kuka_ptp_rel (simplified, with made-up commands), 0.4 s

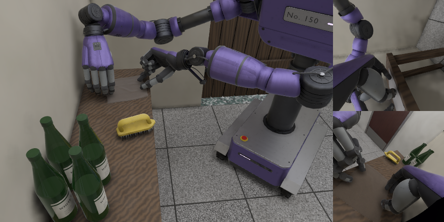R joints 59 50 -8 75 79 -97 -55, 831 -677 32, 5 -2 -100, 55 84 1, 45, tips 26 47 217, 37 118 219, 7 118 219, -22 118 213, -48 122 191. L joints 90 -22 -91 67 52 -27 -40, 683 -581 26, 68 -47 -56, 56 83 -2, 24, tips 26 -46 218, 31 -117 220, 7 -76 130, -17 -70 116, -37 -68 104. Torso joints 205. Camera 1427 183 748, -58 -48 -66, -63 77 0

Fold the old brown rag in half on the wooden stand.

R: PTP_REL {A1 -0.51, A2 -0.07, A3 0.07, A4 -0.14, A5 -0.06, A6 0.41, A7 -0.37}
R: GRIP(45.0)
L: PTP_REL {A1 -0.45, A2 -0.07, A3 -0.25, A4 -0.35, A5 -0.19, A6 0.35, A7 -0.15}
L: GRIP(24.7)
L: SET_middle({middle_x -2.1, middle_y -0.1, middle_z 0.1})
